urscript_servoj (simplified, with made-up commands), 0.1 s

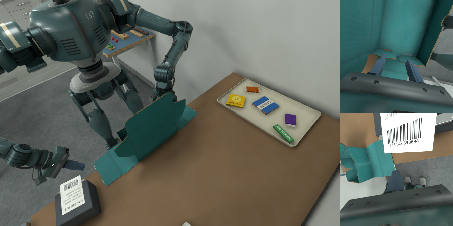R joints 74 78 -112 106 114 -27 7, 398 -297 826, 28 54 -80, 1 -83 -56, 0. L joints 67 37 -83 98 73 -80 -28, 453 122 863, 2 -11 -99, -100 -2 -1, 55. Torso joints 421. Base. Camera 914 -161 1459, -56 37 -74, 64 76 -11
right: servoj([1.2901, 1.3584, -1.9536, 1.8504, 1.9848, -0.4714, 0.1269])
right: rq_move(255)
left: servoj([1.1682, 0.6417, -1.4474, 1.7173, 1.2793, -1.3921, -0.4879])
left: rq_move(128)
set_torso([0.421])
set_base([0.000, 0.000, 0.0000])

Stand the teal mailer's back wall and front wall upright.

right: servoj([1.2567, 1.3320, -1.9513, 1.8206, 2.0078, -0.4474, 0.0963])
left: servoj([1.1562, 0.6329, -1.4566, 1.6934, 1.2773, -1.3845, -0.4966])
left: rq_move(126)
